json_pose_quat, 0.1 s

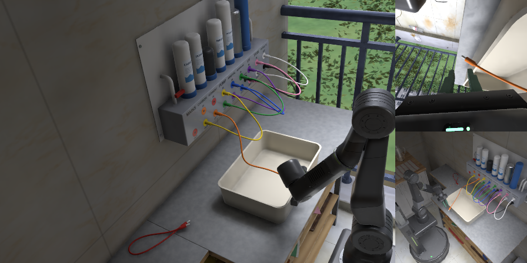R 319 -136 954, -3 -65 -76, 96 20 -20, 28. Base. Camera -32 890 1992, 52 -63 -58, -82 -55 -13
{"arm": {"position": [0.319, -0.136, 0.954], "rotation": [0.197, 0.566, 0.748, -0.285], "gripper": 0.028}, "base": [0.000, 0.000, 0.000]}

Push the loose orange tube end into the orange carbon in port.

{"arm": {"position": [0.320, -0.132, 0.952], "rotation": [0.185, 0.436, 0.831, -0.292]}}
